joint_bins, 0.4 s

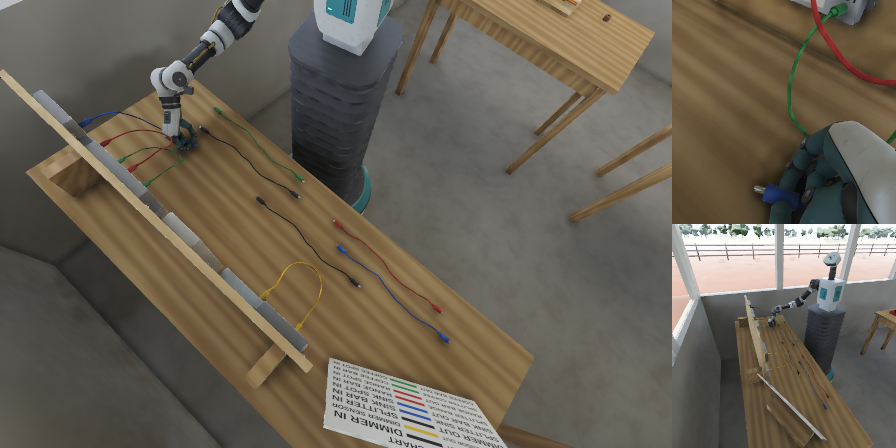R joints 4 37 83 69 -56 -12, 445 -366 -5, -4 43 -90, 100 10 0, 1, tips 19 34 106, 20 57 107, 7 44 67, -10 40 60, -21 40 54. Torso joints 427. Base. Camera 892 315 1009, -39 -8 -92, -44 89 11

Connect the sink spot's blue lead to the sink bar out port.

120 138 147 128 130 149 0 128 126 129 127 128 129 128 129 126 128 129 127 128 129 126 128 128 128 128
